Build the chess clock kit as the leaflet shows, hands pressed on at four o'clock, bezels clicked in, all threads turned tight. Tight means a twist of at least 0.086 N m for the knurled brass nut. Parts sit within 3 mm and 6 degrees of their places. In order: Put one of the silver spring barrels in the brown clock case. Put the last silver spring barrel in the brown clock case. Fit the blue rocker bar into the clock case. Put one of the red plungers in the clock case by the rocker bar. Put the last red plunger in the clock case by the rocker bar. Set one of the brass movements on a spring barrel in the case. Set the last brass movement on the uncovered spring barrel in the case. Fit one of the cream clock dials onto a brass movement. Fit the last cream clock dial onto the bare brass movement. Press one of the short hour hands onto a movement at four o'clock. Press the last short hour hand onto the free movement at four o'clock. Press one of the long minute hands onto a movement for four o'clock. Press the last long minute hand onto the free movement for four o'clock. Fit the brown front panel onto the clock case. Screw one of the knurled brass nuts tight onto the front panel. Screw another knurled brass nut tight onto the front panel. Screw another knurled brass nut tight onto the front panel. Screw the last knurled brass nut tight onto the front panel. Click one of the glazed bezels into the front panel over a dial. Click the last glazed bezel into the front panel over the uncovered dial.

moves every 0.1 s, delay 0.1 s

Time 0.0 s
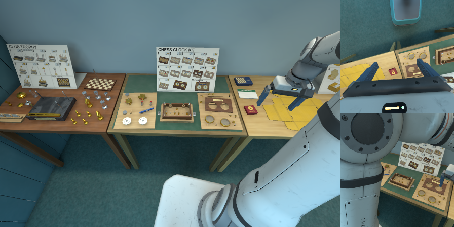C551 R608611352500600500403500522110e560512283

hold
B500500503
B500500512
B500500525
R499500500 B500500540
B500500555
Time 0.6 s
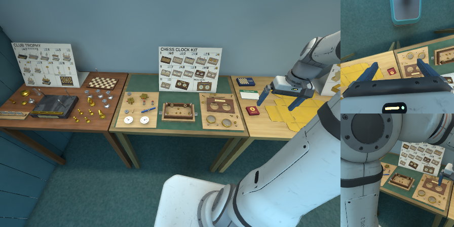C551 R608611352500600500403500522110e560512283

R499500501 B500501569
B500501581
R499500500 B501502591
R499500500 B501503599
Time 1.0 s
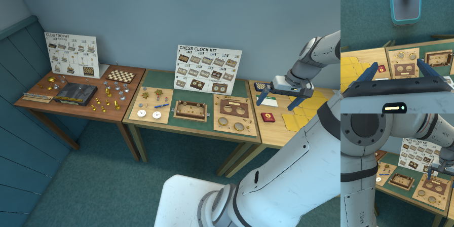C551 R607611353500600500403500523110e560512283

B501503607
R500500500500499500500 B500504610
R500499499 B501506610
B502508607
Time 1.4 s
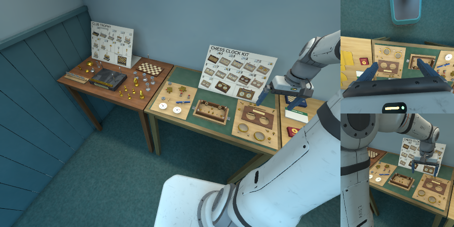C552 R607610353500600500402500522110e561512282

B499506602
R503499496 B500509594
B501512580
B500511572
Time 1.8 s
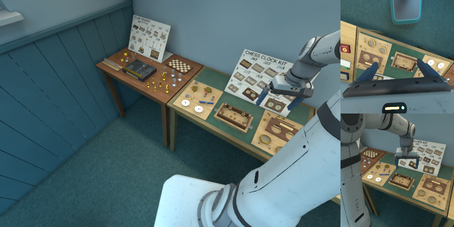C552 R608611352500600500402500522110e561512282

B500512563
R501499498 B502515546
R499501502 B502514533
R502500499500501500500 B504514518
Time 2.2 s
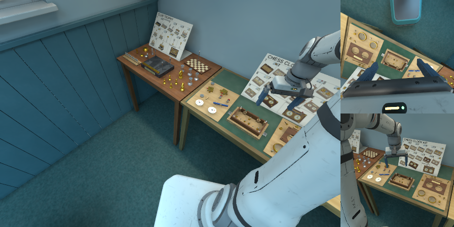C551 R608611353500600500402500522110e560512283

B508515500
R500500500 B515514480
B522513454
R502501500 B528512428
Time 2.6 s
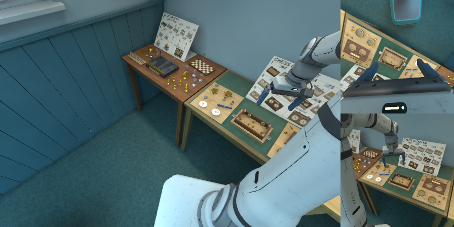C551 R608610352500600500403500523110e560512283

R502501500 B532510405
B537508387
R502500500 B540506376
R502500500500501500500 B540505371
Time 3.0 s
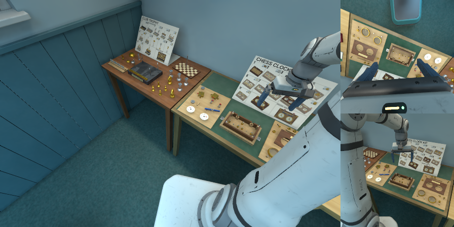C551 R608611352500600500403500523110e559512281

B538503371
B537499378
B533497390
B526498405
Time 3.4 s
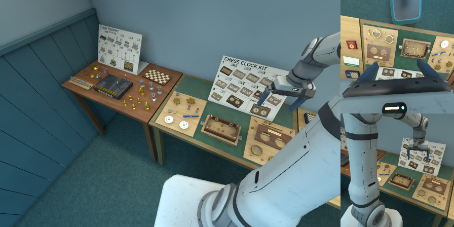C552 R608611352500600500403500523110e559512282

B519495430
R499500500 B512491462
R500501501500499500500
hold
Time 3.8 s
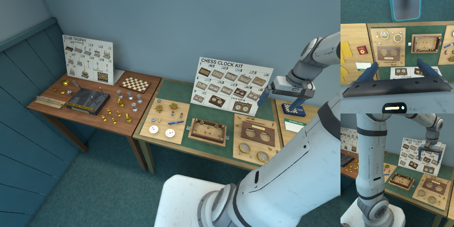C551 R608611352500600500403500522110e560512283

R498499499
hold
hold
hold
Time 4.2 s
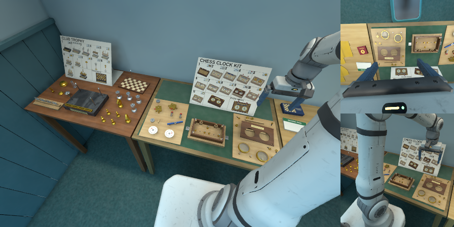C551 R608611352500600500403500522110e560512283

hold
hold
R490504505500500500460 B500500500
R479509512500500500460
R468514519500499500460
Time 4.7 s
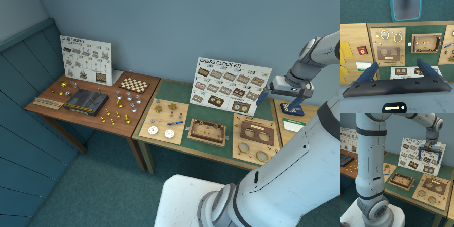C551 R604612355500600500403500523103e559512284

R461516523500499500460
R458517524500499500460
R457518525500499500460
R457519525501499501462
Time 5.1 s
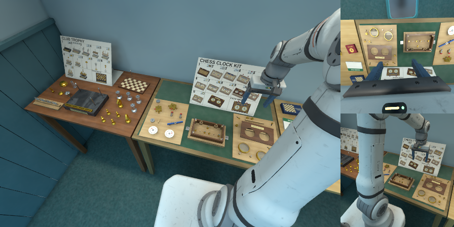C551 R586620365501600500402501521067e557514291

R457518525501499501500
R457518525
R456518525500499500500
R456518525
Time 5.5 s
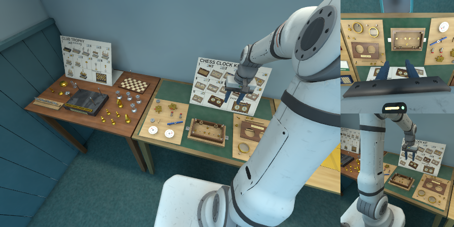C551 R570627375500600500402500520038e553517301

R457518525500498501500
R457518525
R457518525
R457518525501499500500
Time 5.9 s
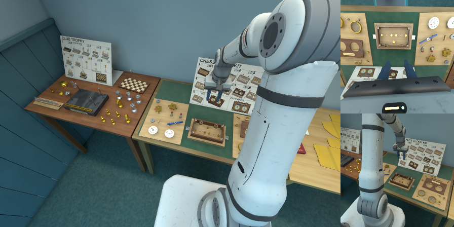C551 R549636387500600499402500518038e547522312

R457518525
R457518524
R457518524500499501500
R457518525
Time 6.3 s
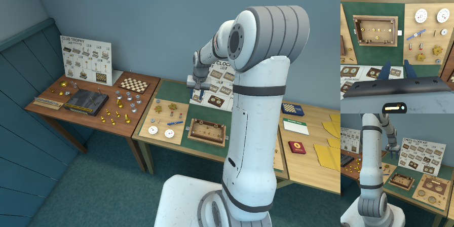C551 R530644398500600499401500517038e538530323

R457518525501499501500
R457518525501499500500
R457518525500499500500
R457518525500499500500
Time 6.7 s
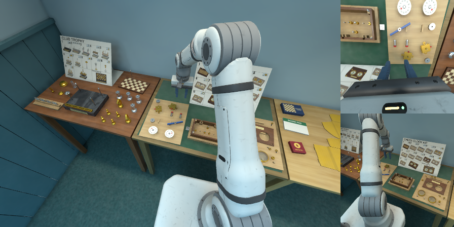C551 R514651408500600500401501515038e529541334

R457518524501499501500
R457519524501499501500
R458520524
R459522524500499500500
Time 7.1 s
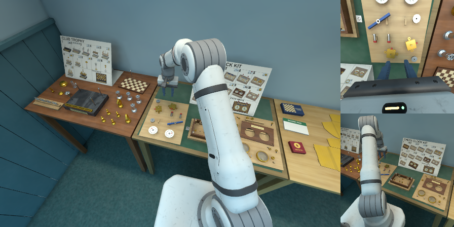C551 R495659418500600500401500514038e519556343

R461523522
R469522517
R480520511501499501500
R491511505
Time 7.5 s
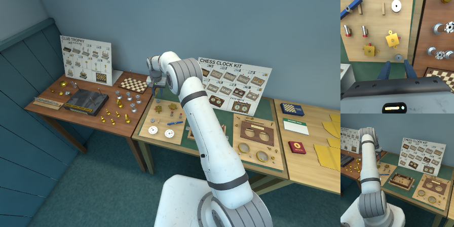C551 R480670427500600500401500513038e511572349

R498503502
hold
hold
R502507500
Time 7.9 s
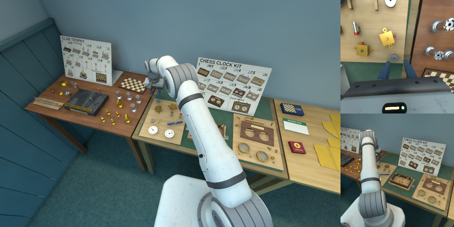C551 R479671428500600500401500512038e511573349

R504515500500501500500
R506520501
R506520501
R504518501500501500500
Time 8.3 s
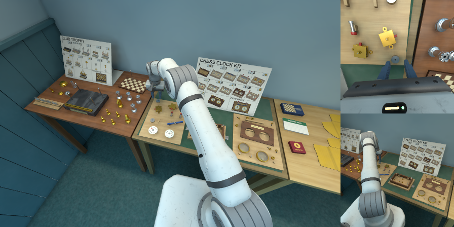C551 R481677428500600500401500513038e511577351

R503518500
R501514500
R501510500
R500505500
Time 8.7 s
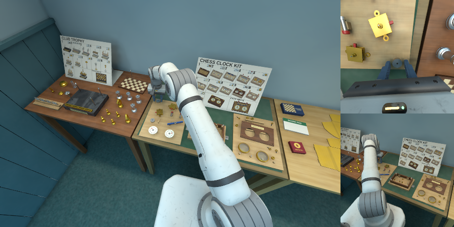C551 R482684428500600500401500514038e511581352

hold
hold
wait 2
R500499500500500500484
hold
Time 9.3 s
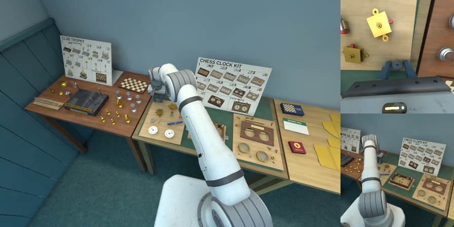C551 R482685428500600500401500514038e511581352

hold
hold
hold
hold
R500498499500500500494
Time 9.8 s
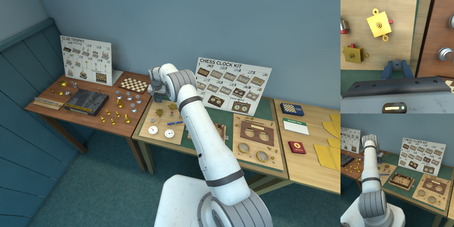C551 R482685428500600500401500514027e511581352

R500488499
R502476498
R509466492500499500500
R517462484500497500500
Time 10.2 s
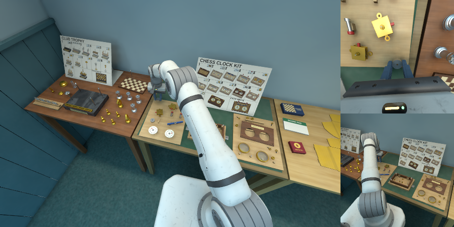C551 R484676427500600500401500514027e513573350

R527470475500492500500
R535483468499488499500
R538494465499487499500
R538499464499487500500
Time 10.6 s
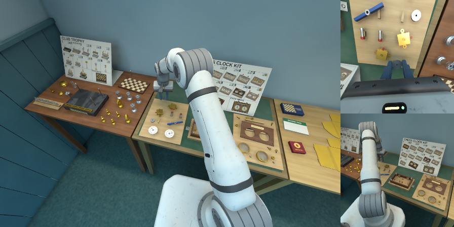C551 R497668414500600500400500498027e520554342

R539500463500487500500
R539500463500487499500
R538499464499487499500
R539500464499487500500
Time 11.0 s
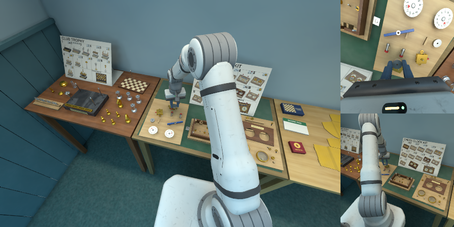C551 R514668398500600500402500479027e528542335

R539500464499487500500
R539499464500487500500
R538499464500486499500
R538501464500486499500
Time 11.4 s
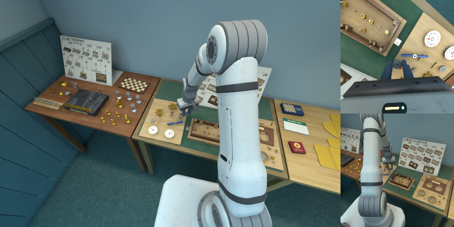C551 R532668380500600500410500457027e537534328

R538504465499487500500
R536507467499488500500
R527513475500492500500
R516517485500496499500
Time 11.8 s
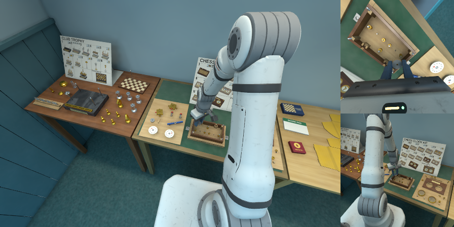C551 R545672368500600500417500444027e545530324

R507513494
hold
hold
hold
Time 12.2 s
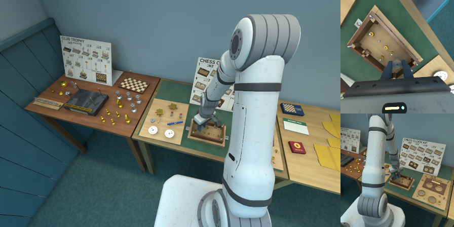C551 R547674367501600500417500444027e546532326

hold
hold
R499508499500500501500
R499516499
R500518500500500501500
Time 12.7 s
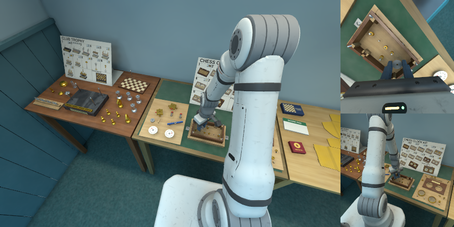C551 R546676367500600500417500444027e546534329

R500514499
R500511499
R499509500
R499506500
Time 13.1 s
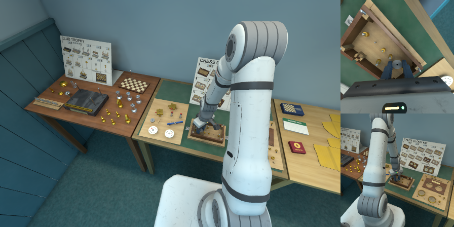C551 R546683367499600499417499444027e546538333

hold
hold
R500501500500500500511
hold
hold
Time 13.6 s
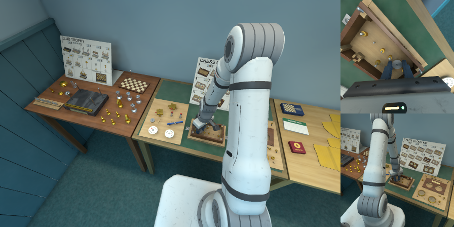C551 R546683367499600500417499444029e546538333

hold
hold
hold
R500494499
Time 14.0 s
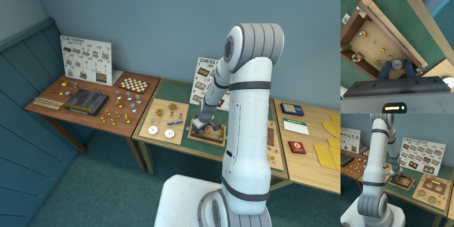C551 R546683367499600500417499444038e546538333

R500483499
R493472502
R482464505
R470468509
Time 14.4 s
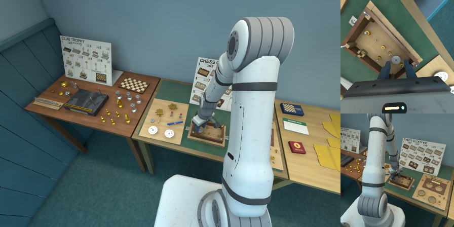C551 R543673368499600500417499444038e544531325

R459481511
R453492513499501500500
R450498514
R450499514500501501500
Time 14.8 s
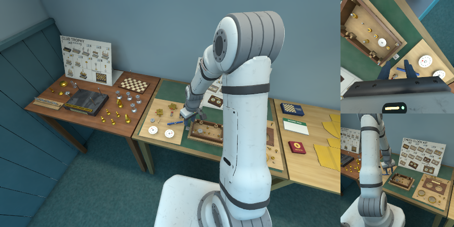C551 R524667373500600499417499444038e534531324

R450500514
R450500514
R450500514500501500500
R451500514
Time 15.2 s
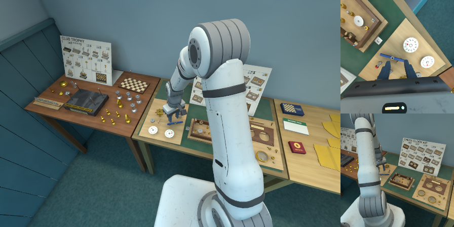C551 R502667380500600499416499446038e522535326

R451500514500501501500
R452504513
R453512513
R463519510501501500500
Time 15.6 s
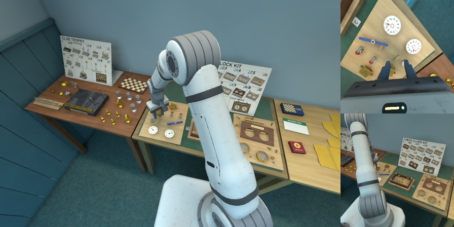C551 R481670386499600499416499446038e511543330

R478523506
R491519502
R498510501500500501500
hold
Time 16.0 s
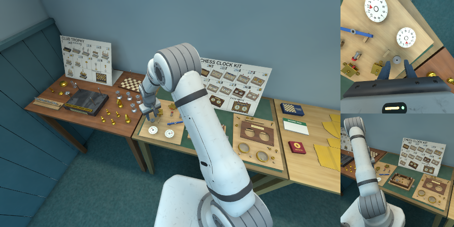C551 R475677387499600499415499447038e506550333

hold
hold
hold
R500508500
R500516500
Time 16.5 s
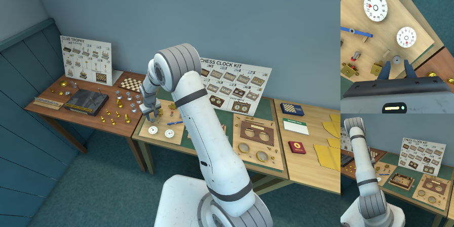C551 R475678388499600500415499447038e506550334

R500518500
R500514500
R500507500
hold
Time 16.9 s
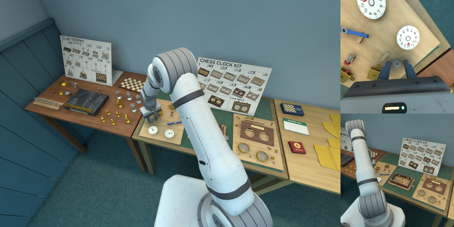C551 R475684388499600499415499447038e505554336

hold
R501500499500500500484
hold
R500500500
hold
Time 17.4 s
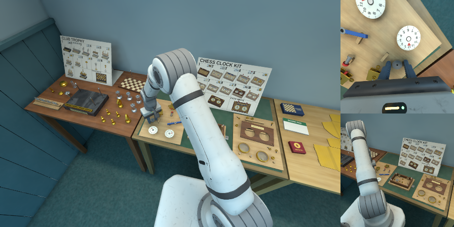C551 R475685387499600500415499447028e505554336

hold
hold
R500498500500500500495
R500488500
R503477499
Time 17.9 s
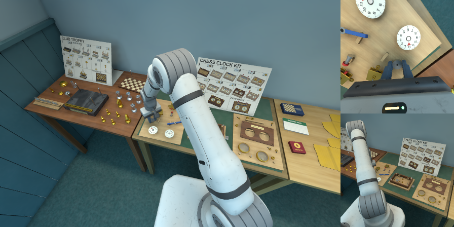C551 R475683387499600499415499447026e505553335

R511466497
R521462494
R534470490
R544483487499499500500
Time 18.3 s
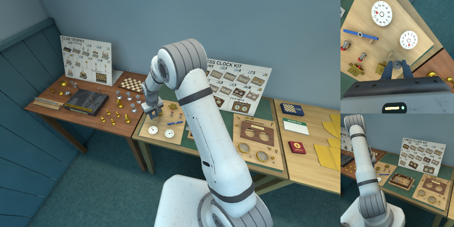C551 R481670386498600500415499447026e513541329

R548494487
R549498486500499499500
R549500486
R550500485
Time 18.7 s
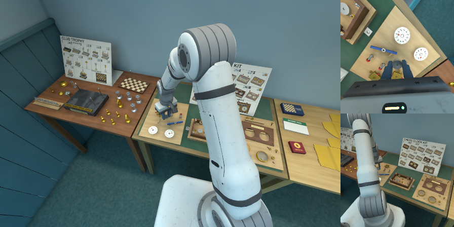C551 R505667379499600500416499446026e524534326

R550500486
R550499486500499500500
R550500486
R550500486
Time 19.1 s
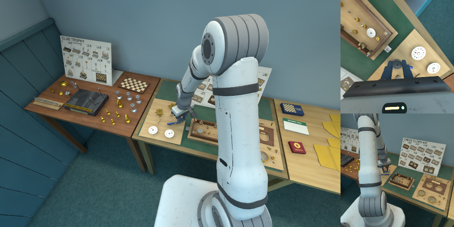C551 R524667373498600500416498445026e536530323

R550500486499499499500
R550500486
R550500486500499499500
R549502486
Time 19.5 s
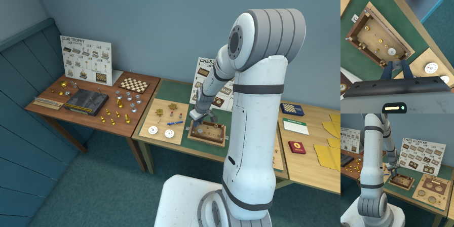C551 R548667366499600499417498444026e547528321

R546511487
R540521488
R526526493
R512526496
